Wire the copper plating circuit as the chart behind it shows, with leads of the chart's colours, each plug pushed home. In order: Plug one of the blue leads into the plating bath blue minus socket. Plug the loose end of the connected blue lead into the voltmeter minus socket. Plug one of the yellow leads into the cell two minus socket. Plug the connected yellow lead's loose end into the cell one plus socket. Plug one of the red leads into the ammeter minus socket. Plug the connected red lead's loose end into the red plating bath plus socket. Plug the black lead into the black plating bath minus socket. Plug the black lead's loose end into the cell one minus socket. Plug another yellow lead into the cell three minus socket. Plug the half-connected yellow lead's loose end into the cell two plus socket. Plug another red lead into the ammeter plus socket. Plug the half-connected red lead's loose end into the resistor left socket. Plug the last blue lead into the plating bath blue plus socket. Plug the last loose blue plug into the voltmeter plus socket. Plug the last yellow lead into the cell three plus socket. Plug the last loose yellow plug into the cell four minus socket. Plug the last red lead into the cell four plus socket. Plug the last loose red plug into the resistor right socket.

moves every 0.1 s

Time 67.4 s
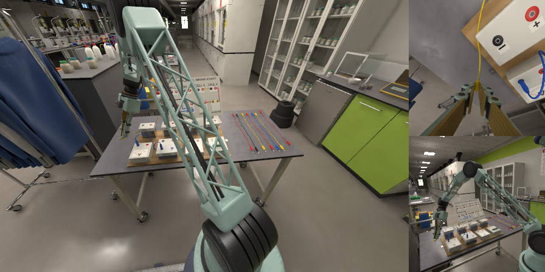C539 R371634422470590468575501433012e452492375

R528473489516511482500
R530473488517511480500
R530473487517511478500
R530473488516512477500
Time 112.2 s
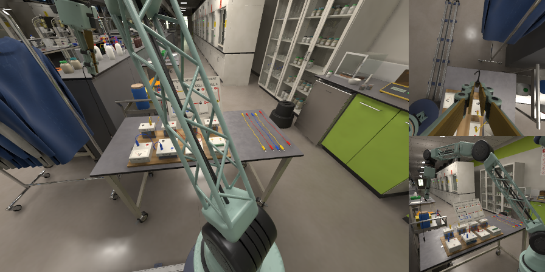C539 R362540430478597497489501599012e460468346

R488540503501497503500
R492526502
R496513501
hold
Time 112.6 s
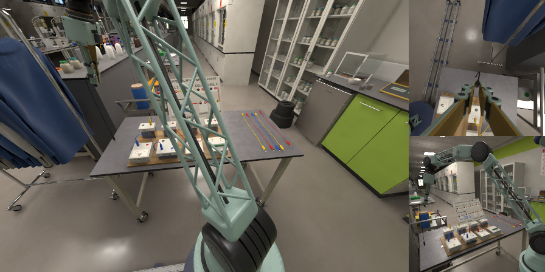C539 R358553431476597497486500599012e459469347

hold
hold
hold
hold
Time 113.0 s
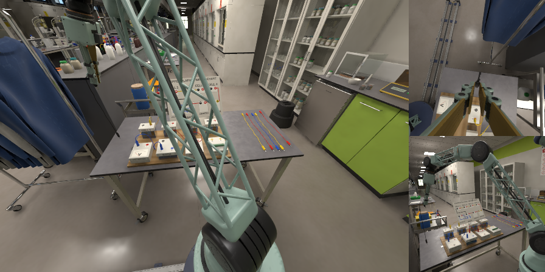C539 R358553431475597497487500599012e459469347

hold
hold
hold
R505502501
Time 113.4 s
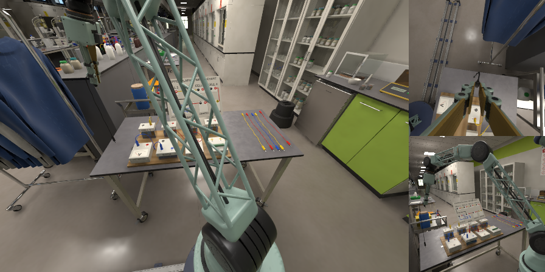C539 R359553431476597497487500599012e459469347

R512504503
R522508505
R531511507499499501500
R540515510
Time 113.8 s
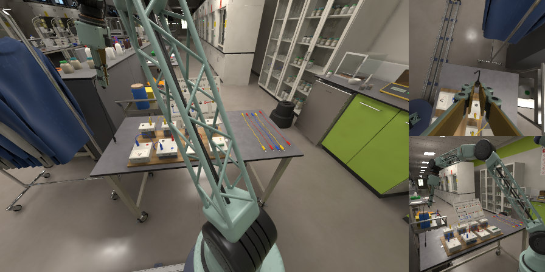C539 R369557434474597496485500599012e464466346

R548518511499500501500
R553520511500500502500
R556521510500500503500
R556524506499500504500
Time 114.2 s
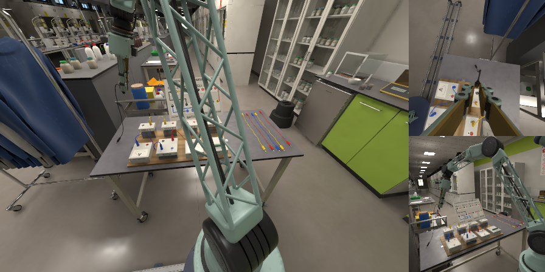C539 R391566438469595496486500599012e478461345

R555528500499500504500
R552533492499500503500
R549536485499500503500
R545538480499500503500
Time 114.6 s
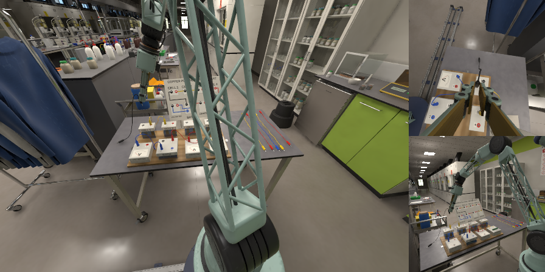C539 R413581435461592495486500599012e491456342

R542540477499500503500
R538542472499499503500
R534544470499499503500
R532545469499500503500
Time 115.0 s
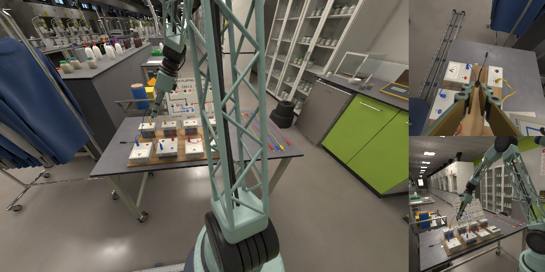C539 R429599423454588494486499599012e499453339

R530545470498500502500
R525543473498499502500
R518540479499499501500
R511534488
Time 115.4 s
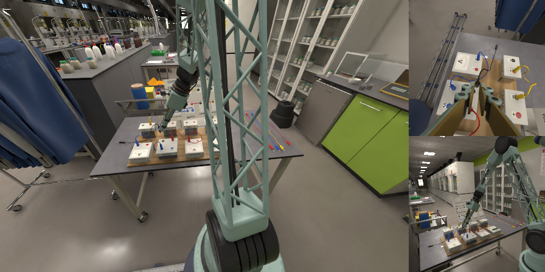C539 R439617413449586493486499599012e503455343

R506528494
R502519498
R500511499
R500505500500500500500
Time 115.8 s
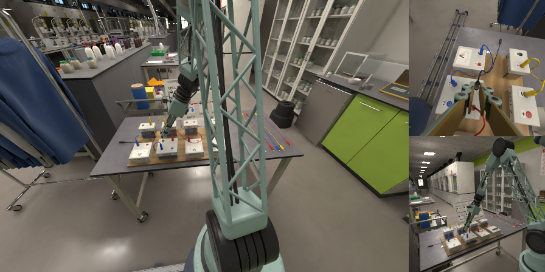C539 R440625412451587493485500599012e502458349

hold
hold
hold
R500502500500500501500
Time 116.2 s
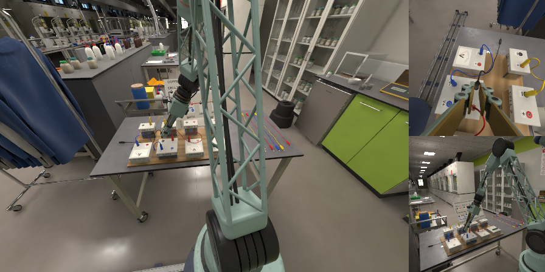C539 R440625412450586493485500599012e502458349

R500504500500500502500
R500506500499500502500
R500508500499500502500
R500509500
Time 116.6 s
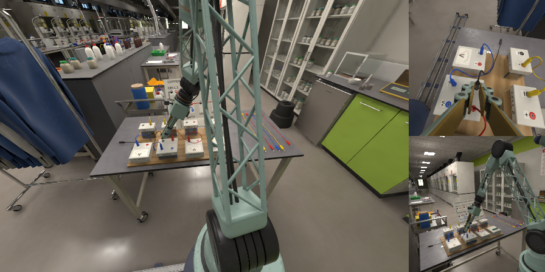C539 R440628412448585492485500599012e502459352

R500509500
R501508500
R501509500
R500510500
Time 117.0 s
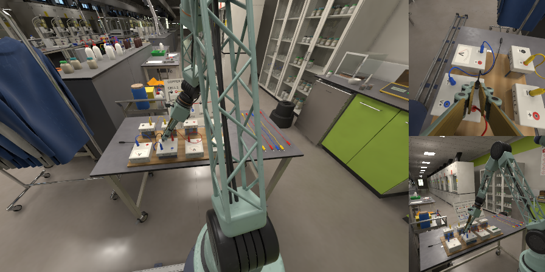C539 R440631412447584492485500599012e501461356

R500510500
R500510500
R500510500
R500508500
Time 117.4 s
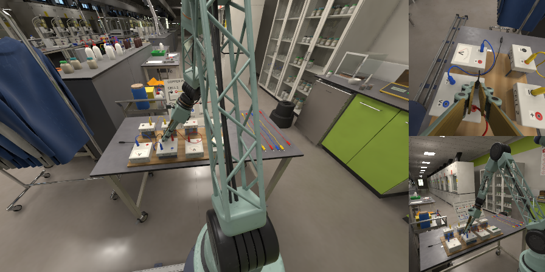C539 R440632412446584492485500599013e501462358

hold
hold
R500504500
R500501500500500498513
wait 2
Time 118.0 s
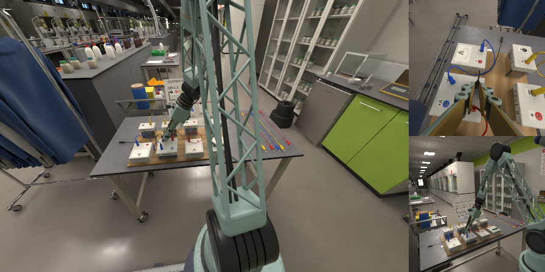C539 R440632412447584492485500599013e501462357

hold
hold
hold
R500499500
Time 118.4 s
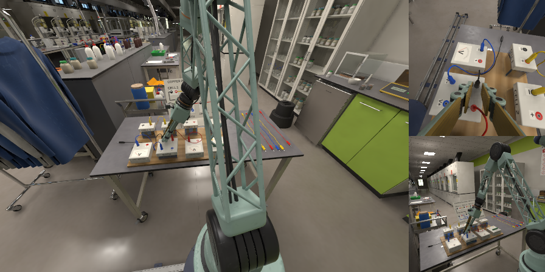C539 R440633412448585492485500599026e501462357

R502497500
R505493500500501500500
R508485501500503499500
R510477501501506498500
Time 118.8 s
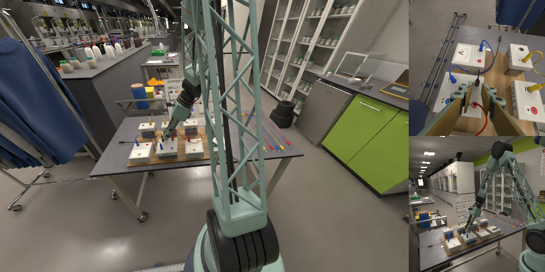C539 R442628412448585494488500599026e503460354

R510469502501512496500
R510465502500517493500
R506467502499519492500
R503472501499519492500
